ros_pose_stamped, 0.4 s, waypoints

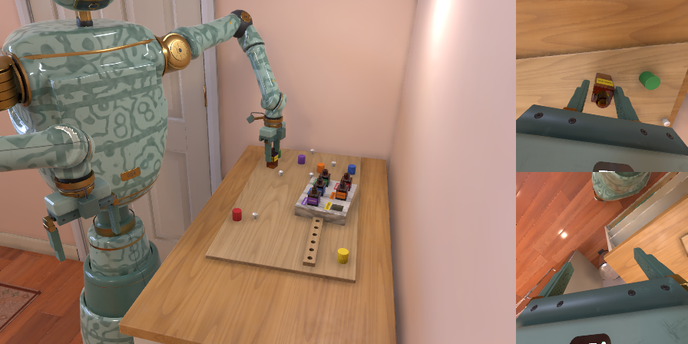R 345 -224 1028, 0 0 -100, 0 100 0, 110. L 204 538 917, -1 0 -100, -16 99 0, 45. Base. Camera 1047 -494 1526, -59 67 -45, 75 66 0
right_pose: {position: {x: 0.3450, y: -0.2238, z: 1.0280}, orientation: {x: 0.000, y: -1.000, z: 0.000, w: 0.000}}
right_gripper: {position: 0.1100}
left_pose: {position: {x: 0.2037, y: 0.5378, z: 0.9173}, orientation: {x: 0.080, y: -0.997, z: -0.002, w: 0.003}}
left_gripper: {position: 0.0451}
base: {forward: 0.0000, left: 0.0000, turn_left: 0.000}

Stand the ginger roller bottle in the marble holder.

right_pose: {position: {x: 0.3452, y: -0.2233, z: 1.0280}, orientation: {x: 0.000, y: -1.000, z: 0.000, w: 0.000}}
left_pose: {position: {x: 0.2039, y: 0.5380, z: 0.9176}, orientation: {x: 0.080, y: -0.997, z: -0.002, w: 0.003}}
left_gripper: {position: 0.0251}
base: {forward: -0.0001, left: 0.0001, turn_left: 0.000}
